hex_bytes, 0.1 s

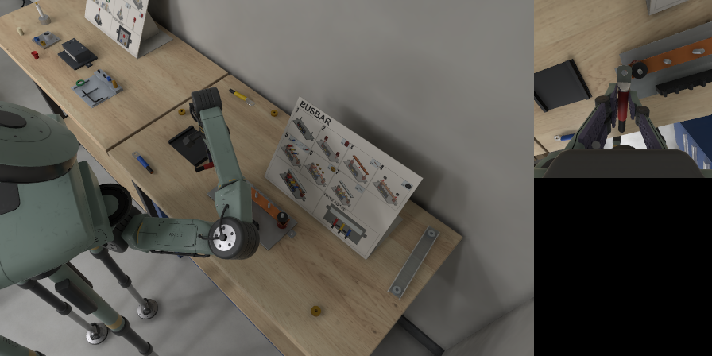R -154 972 753, 0 100 1, 45 1 -89, 17. Base. Camera 1086, 0 82 58, 100 0 0

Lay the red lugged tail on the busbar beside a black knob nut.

7FC9378247FA80D6B6EFC800800800
